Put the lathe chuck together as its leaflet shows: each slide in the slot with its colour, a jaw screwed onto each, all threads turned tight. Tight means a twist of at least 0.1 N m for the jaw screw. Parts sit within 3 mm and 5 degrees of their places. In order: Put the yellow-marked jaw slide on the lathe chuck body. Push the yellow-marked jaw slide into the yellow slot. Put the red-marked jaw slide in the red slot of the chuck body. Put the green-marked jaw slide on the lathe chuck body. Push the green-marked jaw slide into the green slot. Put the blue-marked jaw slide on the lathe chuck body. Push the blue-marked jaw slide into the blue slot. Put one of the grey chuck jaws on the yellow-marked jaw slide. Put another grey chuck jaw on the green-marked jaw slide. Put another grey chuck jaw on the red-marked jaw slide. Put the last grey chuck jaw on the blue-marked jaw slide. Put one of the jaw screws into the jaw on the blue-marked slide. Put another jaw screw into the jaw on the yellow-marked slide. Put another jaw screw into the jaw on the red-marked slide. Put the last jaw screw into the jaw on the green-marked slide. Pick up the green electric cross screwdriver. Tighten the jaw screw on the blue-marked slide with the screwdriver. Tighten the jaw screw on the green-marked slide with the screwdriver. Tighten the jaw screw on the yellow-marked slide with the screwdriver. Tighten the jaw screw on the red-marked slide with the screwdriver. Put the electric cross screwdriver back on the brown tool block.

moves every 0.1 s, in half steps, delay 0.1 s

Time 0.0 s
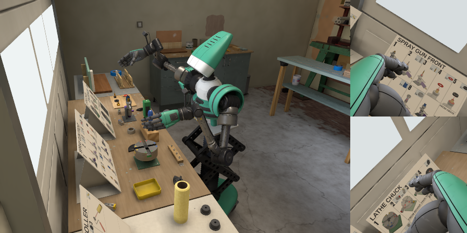C527 R432599615447551432426511566096t515488623i521606624m504606625r487607622l472604602e479618702 L478637511417536542549513586096t515512623i521394624m504394625r487393622l472396602e571699520

hold
R502496501 L502496501
R502486501e497494497 L502486501e499488502
R504472501e498484495 L502472501e500474506
R504460501499500502500e501472496 L502458501499500502500e503460510
R504452501e502464494 L504452501e504454508
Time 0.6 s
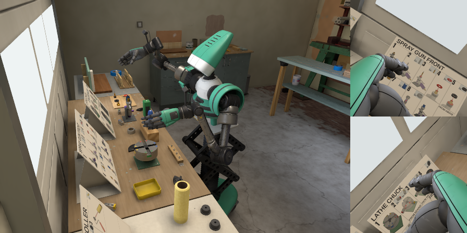C527 R432596615447551432426511566096t515488623i521606624m504606625r487607622l472604602e478616702 L478634511417536542549513586096t515512623i521394624m504394625r487393622l472396602e570696520

R504444501e501460492 L502446501e497448503
R500448500e503458492 L500448500e497450503
R498456499e505460498 L500454500e500454506
R498460499e505460498 L500458500e504456508
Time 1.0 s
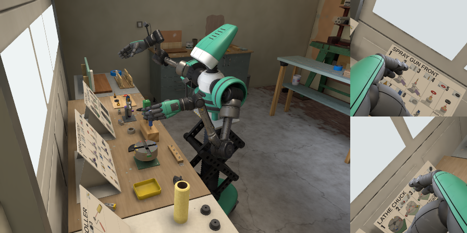C527 R433585615446550432426510566096t515488623i521606624m504606625r487607622l472604602e479608700 L478623511417536542549514586096t515512623i521394624m504394625r487393622l472396602e570686521

R500458500e505460498 L499458502e504456508
R500458500e504460499 L499460502e506456508
R500458500e504460499 L500460500e506456508
R500458500e504460499 L500458500e504454506
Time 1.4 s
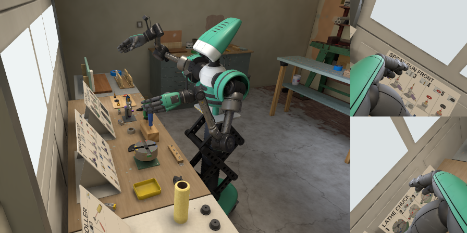C527 R433577615446550432426510566096t515488623i521606624m504606625r487607622l472604602e480600700 L478614512417536542549513586096t515512623i521394624m504394625r487393622l472396602e570677522

R500458500e504458499 L500458500e502454505
R498458499e503460497 L498458499e502456505
R498460499e503460497 L498458499e502456505
R500460500e503460499 L500460500e502456507
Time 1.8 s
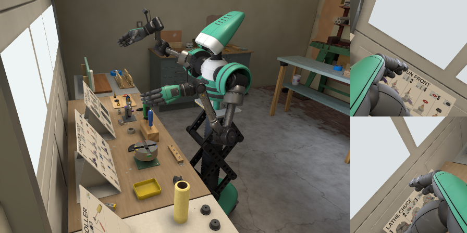C527 R432568615446550432426510566096t515488623i521606624m504606625r487607622l472604602e480591699 L478606512417536542549513586096t515512623i521394624m504394625r487393622l472396602e571667524

R500460500e503460499 L500462500e502458507
R500460500e501462498 L500462500e502458507
R498462499501500498500e501462498 L500462500e502458505
R498462499e501462498 L500462500e500458506
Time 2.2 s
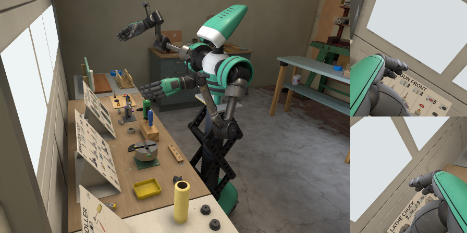C527 R432559615446550432426510566096t515488623i521606624m504606625r487607622l472604602e481583699 L478597511417536542549513586096t515512623i521394624m504394625r487393622l472396602e571658525

R498468499e501466498 L498466499501500498500e502460507
R500476500e501472503 L498474499e507466511
R500488500e499486502 Le507480511
hold
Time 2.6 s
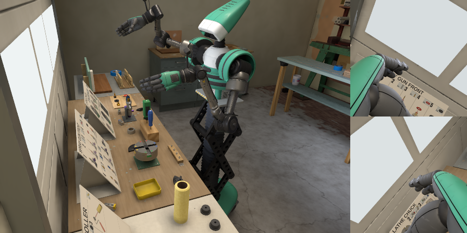C527 R432552615447551432426511566096t515488623i521606624m504606625r487607622l472604602e481576699 L478590511417536542549513586096t515512623i521394624m504394625r487393622l472396602e572650526

hold
hold
hold
hold
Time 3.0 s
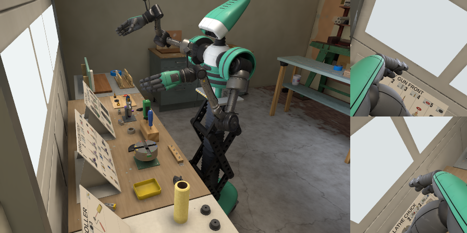C527 R432553615447551432426511566096t515488623i521606624m504606625r487607622l472604602e481576699 L478590511417536542549513586096t515512623i521394624m504394625r487393622l472396602e572650527

Lm500502500
Li498500500m500519499r500511501l500502501
Li496500500m500544485r500542494l502524507
Li495500500m502554462r502563467l506554496
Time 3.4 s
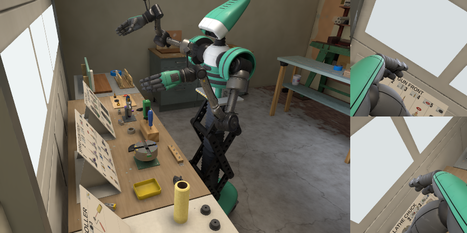C527 R432552615447551432426511566096t515488623i521606624m504606625r487607622l472604602e481576699 L478590511417536542549513586096t515512623i520394624m504408625r487402622l472398604e572650527

Lm502539457r503549448l507560468
Li498500500m502516471r502521458l504536455
Ll501510466
R500498500 Lm500501494l500499487
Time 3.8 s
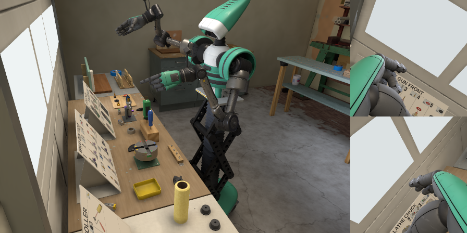C527 R432552615447551432426511566096t515488623i521606624m504606625r487607622l472604602e481576699 L478590511417536542549513586071t515512623i516395624m506456580r490461572l478462569e572650527

Lm500500495r500500498l501500497
Lr500500498l501500498 B502501495
Lr500500498 B506505482
Lr500500498 B511509464
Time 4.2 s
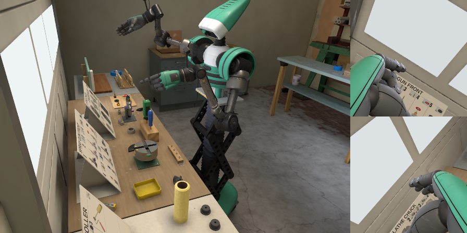C527 R432552616446551433427511567096t515488623i521606624m504606625r487607622l472604602e481576699 L476590512417536543550513586072t515512623i515394624m506457574r490461569l479462562e572650527

Ll500499499 B516513449
Lr500499499 B520515439
Lr500499499l500499499 B522516433
B521516434
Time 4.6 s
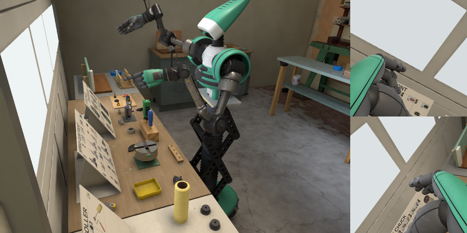C527 R429552629436551442438511577096t515488623i521606624m504606625r487607622l472604602e489576703 L457590519425536555562513577072t515512623i515394624m506457574r490460567l479461560e556650521

B519514441
B515511454
L505496504 B510507470
hold
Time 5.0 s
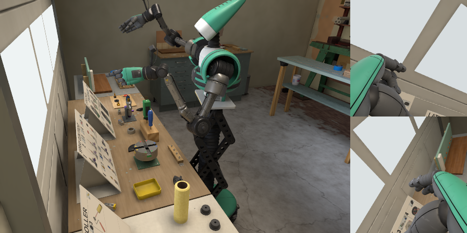C527 R427552643428551452450511586096t515488623i521606624m504606625r487607622l472604602e500576707 L439590530434536566574512567072t515512623i515394624m506457574r490460566l479461560e535649516

hold
hold
hold
hold
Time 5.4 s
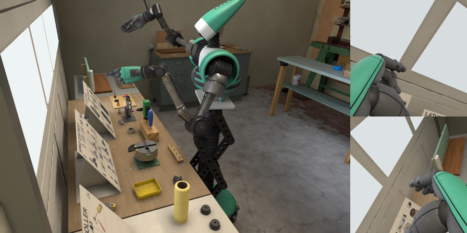C527 R428552644428551453451511587096t515488623i521606624m504606625r487607622l472604602e502576708 L438590531435536567574513566072t515512623i515394624m506457574r490460566l479461560e532649516

hold
L500518483497496497500t500496501i500503501
L505536468494492494500t500491502i500509502
L508556454493488491500t500489501i500511501
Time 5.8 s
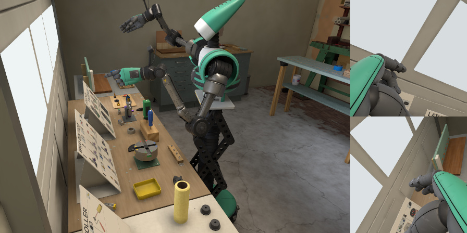C527 R428552644428551453451511587096t515488623i521606624m504606625r487607622l472604602e501576708 L438593529434538565573512567068t515510624i515396624m506457574r490460566l479461560e533650515

L507568443491484488500t500487500i500512500
L507580431488482485500t500490500i500511500
L505588424487480483500t500489500i500512500
L506594422488478481500t500488500i500513500
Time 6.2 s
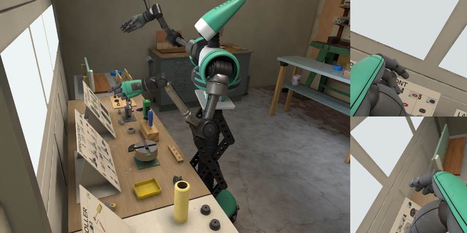C527 R428552644428551453451511587096t515488623i521606624m504606625r487607622l472604602e501576708 L439608516431548554566511574045t515495625i515413625m506457574r490460566l479461560e543653514

L506594422489478482500t500489500i500512500
L506594422490478480500t500490500i500511500
L506594422490478480500t500491500i500505500
L506594422490478480500t500500499i500501500
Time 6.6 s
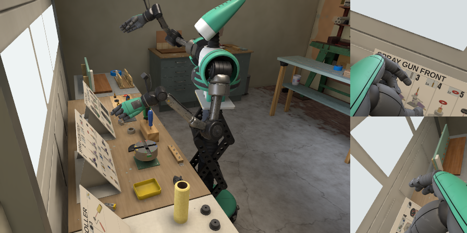C527 R428552644428551453451511587096t515488623i521606624m504606625r487607622l472604602e501576708 L440628499432561540556508583024t515481625i515428626m506457574r490460566l479461560e552654514

L506594422492478480500t501493498i501511498m500500499r500500498l500500499
L506594422493478478500t500499500i500502500m500500501r500500499l500501500
L506594422493480478500t500495500i500505499m500499500
L504592421493480478500t500485497i501513496m500500497r500499498l500500498e499496491
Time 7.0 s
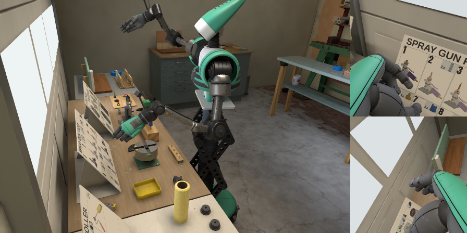C527 R428552644428551453451511587096t515488623i521606624m504606625r487607622l472604602e501576708 L442648482437573526543505590017t516477624i516433625m506457574r490460565l478461559e556655515

L504592421495478479500t499500500i499500500m500500501r500500501l501500500e491494490
L504592421495478479500i499493502m500500501e484494492
L504594421495478479500t500507502m500500502l500500501e475494491
L504592423496478480500
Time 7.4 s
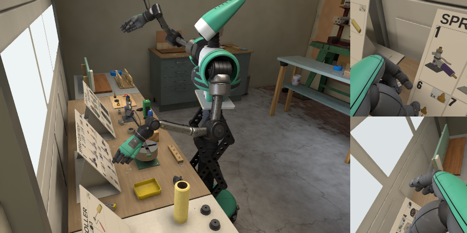C527 R428552644428551453451511587096t515488623i521606624m504606625r487607622l472604602e501575708 L443668465445582515530503595015t515474624i515433625m506456574r490460566l479461559e554654513

L503588425496478480500
L503578431498480480500
L502568439498484482500
L502554452498488487500
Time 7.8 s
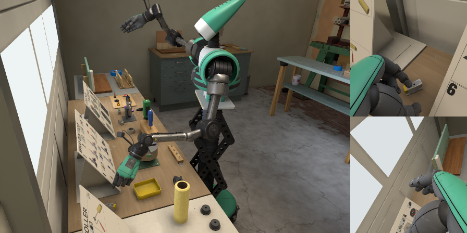C527 R428552644428551453451511587096t515488623i521606624m504606625r487607622l472604602e501576708 L444686449456590507517500599016t515475625i515431626m506457574r490460566l478461559e547652511

L502540465499490491500
L500520481499494496500
hold
hold
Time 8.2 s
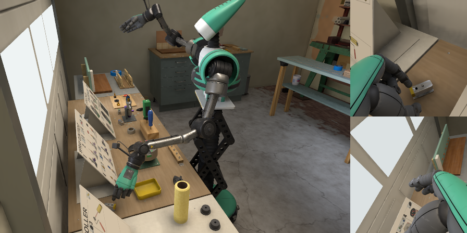C527 R428552644428551453451511587096t515488623i521606624m504606625r487607622l472604602e501576708 L445694443461592505511500599016t515475625i515431626m506457574r490460566l478461559e541649509

hold
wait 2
L498500499
L497500501
hold
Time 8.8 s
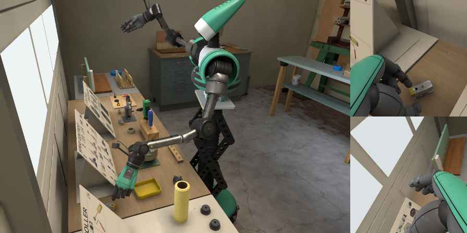C527 R428552644428551453451511587096t515488623i521606624m504606625r487607622l472604602e501576708 L445694443461592505511500599016t515475625i515431626m506457574r490460566l478461559e540649509

hold
hold
L493508485
L484518473
L479528474
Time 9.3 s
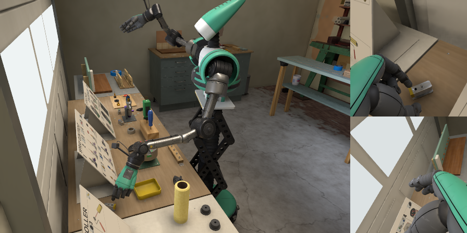C527 R428552644428551453451511587096t515488623i521606624m504606625r487607622l472604602e501576708 L444694442461592505511500599016t515475625i515431626m506457574r490460566l478461559e539649509

L479534482
L482534492
L487528500
L495516502
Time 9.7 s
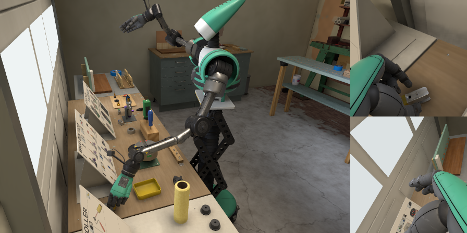C527 R428552644428551453451511587096t515488623i521606624m504606625r487607622l472604602e501576708 L439701438461592505511500599016t515475625i515431626m506457574r490460566l478461559e532645507

hold
hold
hold
L500500500t500496500i500504500
L500502500t500494500i500506500
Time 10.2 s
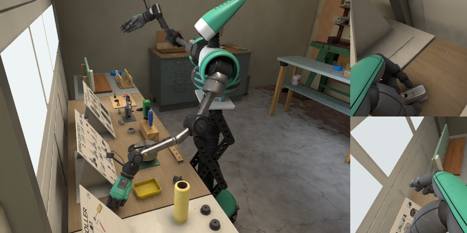C527 R428552644428551453451511587096t515488623i521606624m504606625r487607622l472604602e501576708 L439703438461592505511500599016t515475625i515431626m506457574r490460566l478461559e531644507

Lt500494500i500506500
Lt500495500i500506500
Lt500495500i501506500
Lt500495500i500502500
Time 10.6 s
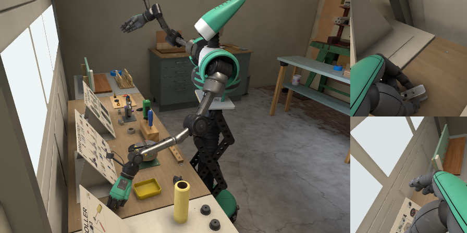C527 R428552644428551453451511587096t515488623i521606624m504606625r487607622l472604602e501576708 L439703438461592505511500599007t515469625i515437626m506457574r490460566l478461559e530644508

Lt499499499i500503499
Lt500494498i501509497m500500499r500500499l501500499
Lt501488496i502515495m500500497r500500497l501500497
Lt502484495i503517494
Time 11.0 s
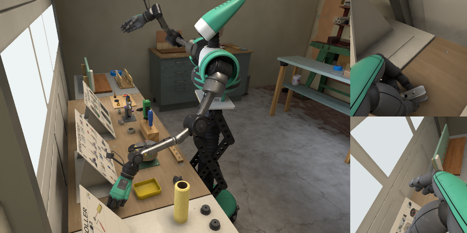C527 R428552644428551453451511587096t515488623i521606624m504606625r487607622l472604602e501576708 L439703438461592505511500599004t515467624i515440626m506457574r490460566l479461559e530644508

Lm500500497r500500497l501500497
Lt502483494m500500497r500500497
Lm500500497r500500497l501499498
Lm500500497r500500497l500500498
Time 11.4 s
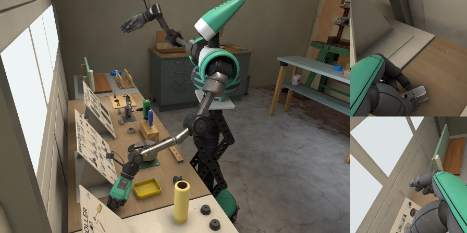C527 R428552644428551453451511587096t515488623i521606624m504606625r487607622l472604602e501576708 L439703438461592505511500599003t515467624i516441625m506456570r490460562l479461555e530644508

L500494500498502499500
L501474503500506500500t502485495m500500497r500499497l500500498
L504450508500514500500
L513428517500530500500m500500497l500499498
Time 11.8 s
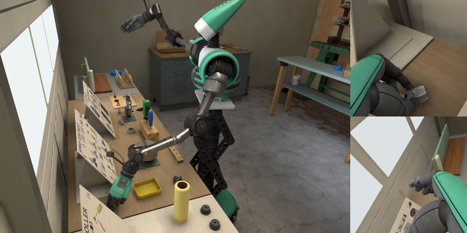C527 R428552644428551453451511587096t515488623i521606624m504606625r487607622l472604602e501576708 L439700438461592505514500599003t515466624i516441626m506456566r490460558l479461553e531644507

L520416528501544498500e565502465
L524406536503556499500t502484495m500499498r499499499l500499499
L525400543503564499500
L526396547502568501500
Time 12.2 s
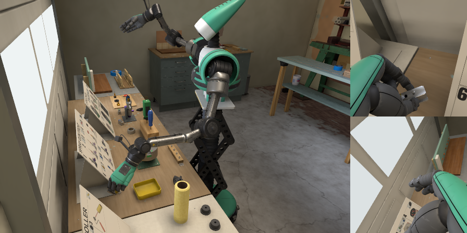C527 R428552644428551453451511587096t515488623i521606624m504606625r487607622l472604602e501575708 L443683445466592517545500589003t515466624i516441626m507455564r490459557l478459551e543645502

L527396550502570501500m500500499r500498499l500499499
L526398553504570499500
L523402561504568499500
L521412573502568501500
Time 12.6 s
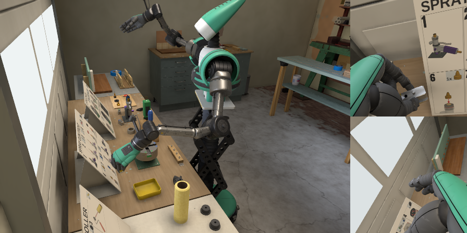C527 R428552644428551453451511587096t515488623i521606624m504606625r487607622l472604602e501576708 L448662457478592531582500558003t515466624i516441626m507455563r490457556l478458550e553639493

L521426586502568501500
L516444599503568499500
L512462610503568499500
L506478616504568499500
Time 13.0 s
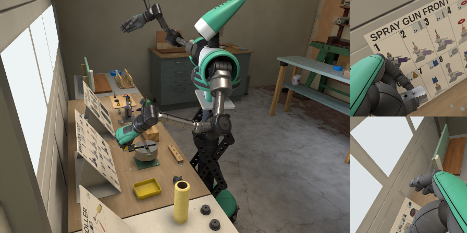C527 R428552644428551453451511587096t515488623i521606624m504606625r487607622l472604602e501576708 L453649476495593537599500513003t515467624i516441626m507455563r490457556l478458550e553634488

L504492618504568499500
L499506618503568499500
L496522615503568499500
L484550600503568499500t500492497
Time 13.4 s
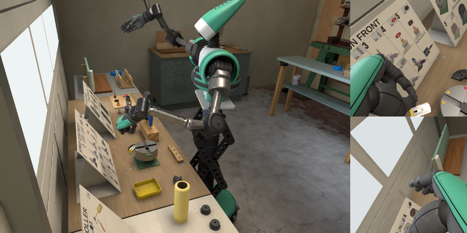C527 R428552644428551453451511587096t515488623i521606624m504606625r487607622l472604602e501575708 L454648500514592535594499466000t516459622i517449623m507455563r490457556l478458550e547634489

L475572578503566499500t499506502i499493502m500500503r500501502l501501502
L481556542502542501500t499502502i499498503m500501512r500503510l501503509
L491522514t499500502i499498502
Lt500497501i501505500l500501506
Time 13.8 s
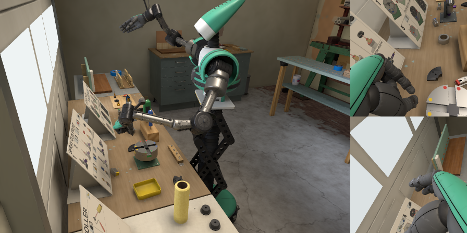C527 R427552644428551453451511587096t515488623i521606624m504606625r487607622l472604602e501576708 L451659513526592529575499434000t515462624i516444626m507457571r490460562l479461556e534635494

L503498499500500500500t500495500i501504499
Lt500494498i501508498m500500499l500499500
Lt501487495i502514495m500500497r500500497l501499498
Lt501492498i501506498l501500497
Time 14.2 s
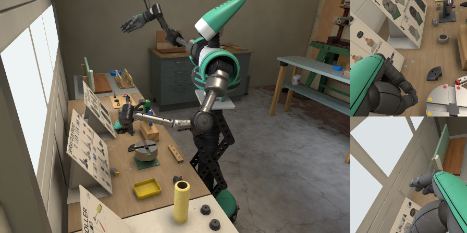C527 R428552644428551453451511587096t515488623i521606624m504606625r487607622l472604602e501576708 L451659512526592529575500434000t515460625i517450625m507456574r490460566l478461559e534635494

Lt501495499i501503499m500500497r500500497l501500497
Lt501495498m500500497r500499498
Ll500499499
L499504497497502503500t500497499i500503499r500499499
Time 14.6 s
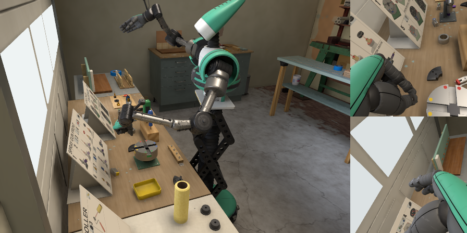C527 R428552644428551453451511587096t515488623i521606624m504606625r487607622l472604602e501576708 L451659512526592529575500434000t515459624i517448626m507456570r490460562l479461556e534635494

L492522493490506509500t500508501i499492502m500500501r500500501l500500501
L481542487481508519500t500525501i498474502m500500504r500500502l500501502
L473562480471512528500t501532500i499471501m500500505r500501503l500501503
L468576476464516536500t500525499i499475498r500500502
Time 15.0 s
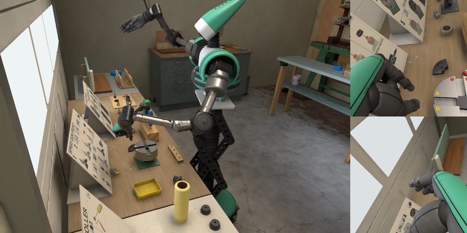C527 R428552644428551453451511587096t515488623i521606624m504606625r487607622l472604602e501576708 L448665510519596519572500431015t515475626i516432629m507456572r490459563l479461557e534635495

L465586473462518542500r500500502l500500502
L466590471461518546500t500504499
L467586472463516544500i500498499r500500501
L471576475470514538500
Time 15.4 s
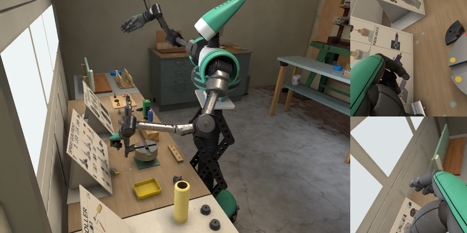C527 R428552644428551453451511587096t515488623i521606624m504606625r487607622l472604602e501576708 L439683503490599492563500423043t515493624i515413626m507456574r490460566l478461560e538639496

L478560479476512532500
L484542486483508524500
L492522493491504514500
hold
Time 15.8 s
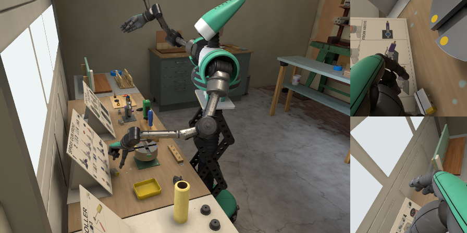C527 R428552644428551453451511587096t515488623i521606624m504606625r487607622l472604602e501576708 L434694499471593479558500418043t515493624i515413625m507456574r490460566l478461560e542642499

L500500500
hold
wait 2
L503500499
hold
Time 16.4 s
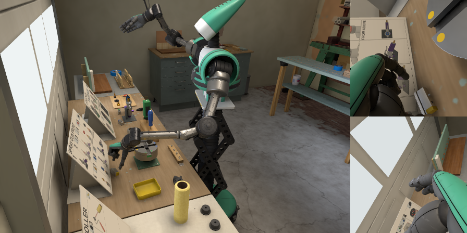C527 R428552644428551453451511587096t515488623i521606624m504606625r487607622l472604602e501576708 L434695499469593478557500418043t515493624i515413625m507456574r490460566l478461560e542643499

hold
hold
L497514497500498500500
L494528492500496500500
L491536490
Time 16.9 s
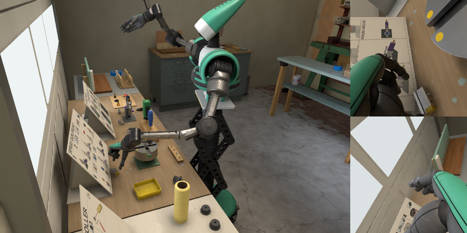C527 R428552644428551453451511587096t515488623i521606624m504606625r487607622l472604602e501576708 L434695498469593478558500418043t515493624i515413625m507456574r490460566l478461560e542643500

L489534490
L490530492
L494524494
L496514499
